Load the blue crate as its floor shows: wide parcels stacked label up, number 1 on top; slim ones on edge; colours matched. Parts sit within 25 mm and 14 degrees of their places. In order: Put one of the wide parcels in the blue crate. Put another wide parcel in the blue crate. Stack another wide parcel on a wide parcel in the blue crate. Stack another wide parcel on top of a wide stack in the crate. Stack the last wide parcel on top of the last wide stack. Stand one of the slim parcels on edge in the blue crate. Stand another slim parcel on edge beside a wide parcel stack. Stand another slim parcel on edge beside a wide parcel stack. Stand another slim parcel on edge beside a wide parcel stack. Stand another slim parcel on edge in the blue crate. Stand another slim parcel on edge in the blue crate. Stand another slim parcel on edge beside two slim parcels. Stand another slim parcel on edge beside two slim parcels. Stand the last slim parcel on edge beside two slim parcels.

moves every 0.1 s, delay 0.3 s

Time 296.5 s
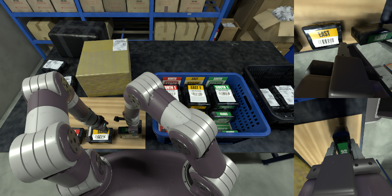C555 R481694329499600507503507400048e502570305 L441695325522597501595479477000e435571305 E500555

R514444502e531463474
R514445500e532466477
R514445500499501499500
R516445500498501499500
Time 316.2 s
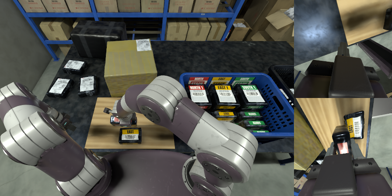C555 R479670334500597525497525403048e513560292 L391695329523597499587479456000e407580303 E500555

R551476500490500500500
R551475501490500500500
R551475501490500499500
R551475501492500499500
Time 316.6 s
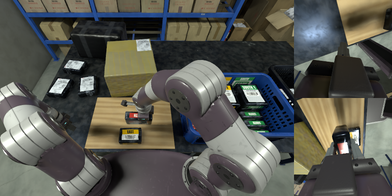C555 R501660334500599513497513401048e527549292 L391695329523597499587479456000e407580303 E500555

R551476502495500500500
R552477502497500500500
R552477502
R553480503499499499500
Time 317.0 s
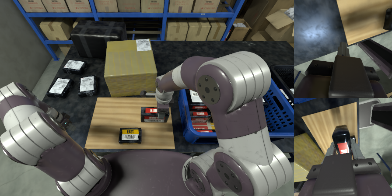C555 R522650335499600502498502400048e539543289 L391695329523597499587479456000e407580303 E500555

R555484503
R556488504
R556492504
R556495503501500499500
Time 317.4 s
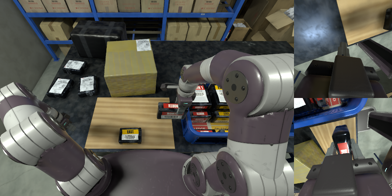C555 R544643337499600500499500400048e547540285 L391695329523597499587479456000e406580304 E500555

R556496503502500500500
R556499504504499500500
R554504505506499499500
R543518504506500499500
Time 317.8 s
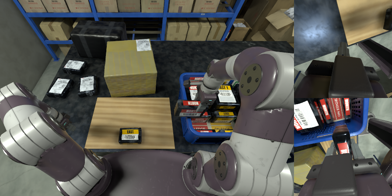C555 R568640339499600501499501400048e554540286 L391695329523597499587479456000e406580303 E500555

R527537502504500499500
R515550500503500499500
R508556499
R504560498500500501506
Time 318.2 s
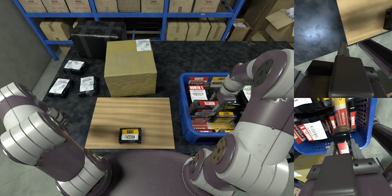C555 R586648341500600508500508400048e562544291 L391695330522597499587480456000e406580304 E500555

R503558498498500500504
R505554498496500500500
R507553497494500500500
R508546497495500501500
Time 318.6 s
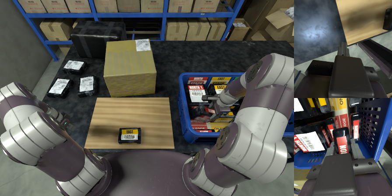C555 R590672341500600508500508400048e570557303 L391695329522597499587480456000e406580303 E500555

R507535498497500500500
R504521499
R501508499499500500500
R500500499
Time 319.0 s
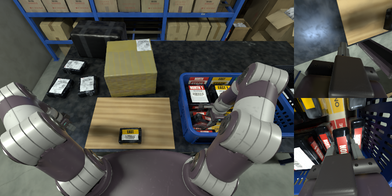C555 R593692341500600501500501400048e577572313 L391695329522597499587480456000e406580303 E500555

hold
hold
R506501500
R513504502
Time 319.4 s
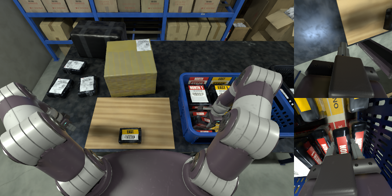C555 R594694341500600500500500400048e578574314 L391695329522597499587480456000e406580303 E500555

R518507503
R520508503
R517508502
R513508501
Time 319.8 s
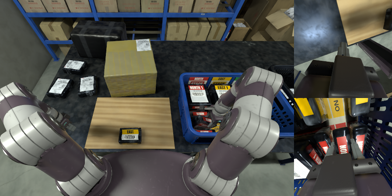C555 R598696342500600499500499400048e581577315 L391695329522597499587480456000e406580303 E500555

R507508500
R502508500
R500505499
R500501499
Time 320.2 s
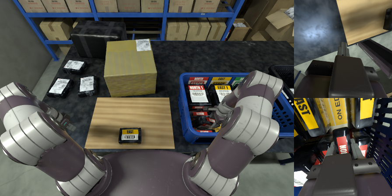C555 R604700343500600499500499400048e585581316 L391695329522597499587480456000e406580303 E500555

R500499499
R500499499
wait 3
R499499499
hold
hold
R500500499500500501509
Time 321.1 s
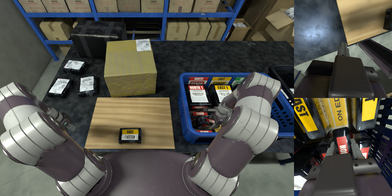C555 R604702343500600500500500400048e585583316 L391695329522597499587480456000e406580303 E500555

hold
R500501499
R498502499
R495503499
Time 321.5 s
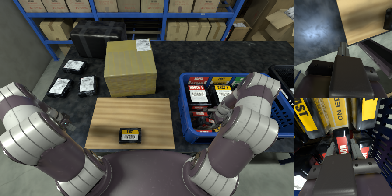C555 R604702343500600500500500400048e585583316 L391695329522597499587480456000e406580303 E500555

R492503499
R490503499500500500500
R489503499
R489503499
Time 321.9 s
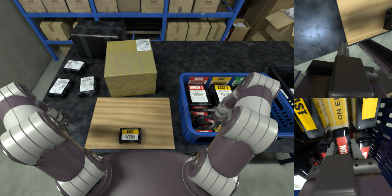C555 R602702343500600500500500400048e585583317 L391695329522597499587480456000e406580304 E500555

R489503499
R489503499
R489503499
R490502499
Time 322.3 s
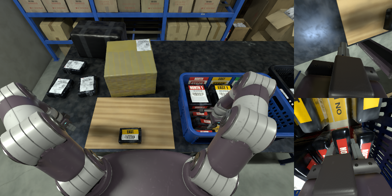C555 R598703343500600500500500400048e582583318 L391695329522597499587480456000e406580303 E500555

R494501499
hold
Re502496507
hold
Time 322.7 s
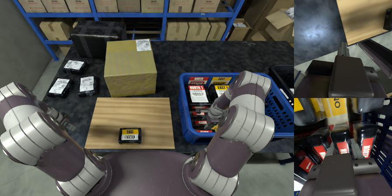C555 R593705343499600500500500400048e580584319 L391695329522597499587480456000e406580303 E500555

hold
R500499499500500500510
R500499499500500499504
hold
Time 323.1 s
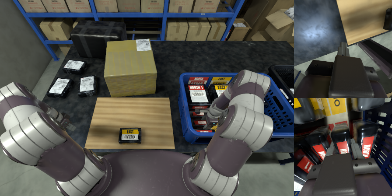C555 R593705343500600500500500400048e580583320 L391695329522597499587480456000e406580303 E500555

hold
hold
hold
hold
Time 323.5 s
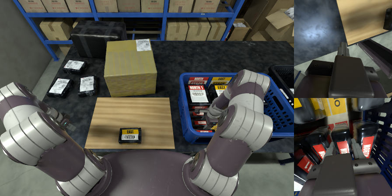C555 R593705343500600500500500400052e580583320 L391695329522597499587480456000e406580303 E500555

R500486499 L515503500
R499472499 L531507501
R495463500500499501500 L544509502500499500500
R489460500500498501504 L551510503500498500500
R478458501500497501500 L554511503
R468457502500495501504 L553512503
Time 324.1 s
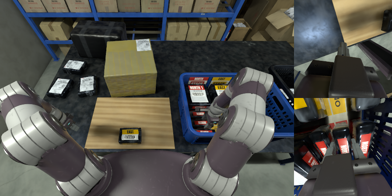C555 R593697343500600500500500400052e578575317 L399697330522597499588480456000e411580306 E500555

R462456502500494501500 L553512503501498499500
R461456502500494502503 L553511503
R460457502500494502500 L554511503
R459461502500494502505 L552510503500499499500
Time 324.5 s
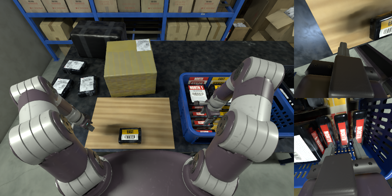C555 R582680344500600500506500400060e567560311 L422702331522598499588480458000e423581311 E500555

R453472502500493502500 L542508503
R447484503499492502505 L530506502501499499500
R444499503500492502500 L515503501501499499500
R445512503500492503504
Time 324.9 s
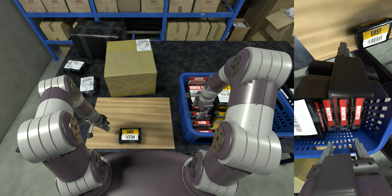C555 R565663345499600501514501401068e555549303 L444707333522598499589480460000e437584315 E500555

R449525502500492503500
R452532502500493503504 L500499500
R454535502501493502500
R455536502501493502504
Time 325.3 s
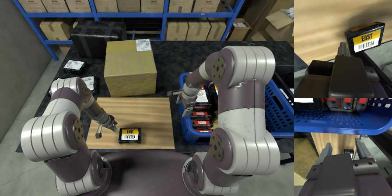C555 R542664346496600500526501404077e544552307 L450708333522598500590480460000e440585315 E500555

R455536501501493502500
R455535501501493502503
R455536502501493503500
R455536502501494503504
